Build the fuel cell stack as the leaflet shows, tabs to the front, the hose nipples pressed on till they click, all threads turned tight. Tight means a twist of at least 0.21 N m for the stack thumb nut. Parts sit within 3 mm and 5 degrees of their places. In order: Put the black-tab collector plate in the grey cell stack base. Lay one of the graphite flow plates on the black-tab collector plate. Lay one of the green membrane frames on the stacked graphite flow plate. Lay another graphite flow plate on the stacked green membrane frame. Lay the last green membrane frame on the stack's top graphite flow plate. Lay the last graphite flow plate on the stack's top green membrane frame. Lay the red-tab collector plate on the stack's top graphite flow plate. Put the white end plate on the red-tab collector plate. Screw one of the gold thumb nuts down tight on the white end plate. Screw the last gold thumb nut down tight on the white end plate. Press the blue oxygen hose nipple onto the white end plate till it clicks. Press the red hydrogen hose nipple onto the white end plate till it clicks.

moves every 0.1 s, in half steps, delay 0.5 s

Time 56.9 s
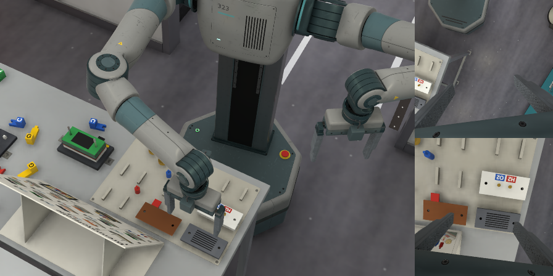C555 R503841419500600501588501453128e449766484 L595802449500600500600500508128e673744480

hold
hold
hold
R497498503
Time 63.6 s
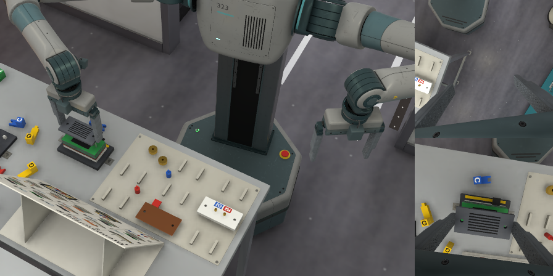C555 R418834491500600500588500453119e377764565 L595802449500600500600500508128e673744480

R501514502
R501512502
R501514502
R501514502
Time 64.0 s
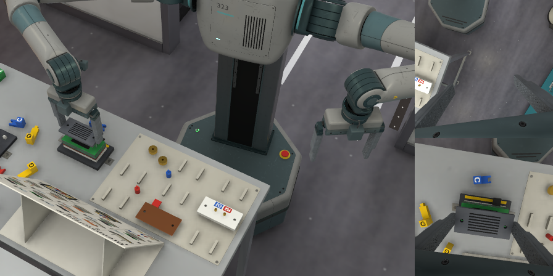C555 R418836490500600500588500453119e377765565 L595802449500600500600500508128e673744480

R501514502
R501514502
R501512502
R501514502
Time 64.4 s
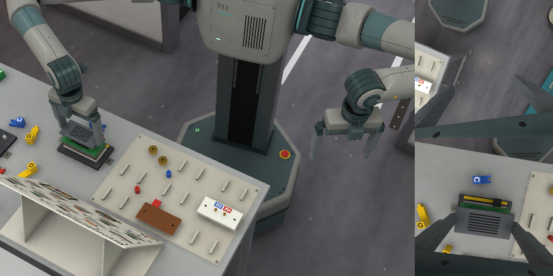C555 R418839490500600500588500453119e377766565 L595802449500600500600500508128e673744480

R501512502
R501514502e503496492
R501512502e503496492
R501510502e500502496
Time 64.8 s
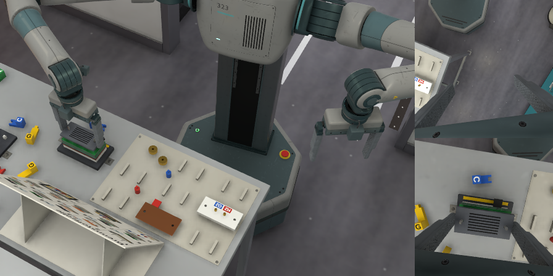C555 R418841490500600500588500453119e377767565 L595802449500600500600500508128e673744480

R501506502e499504498
R501502502500500500510
hold
hold
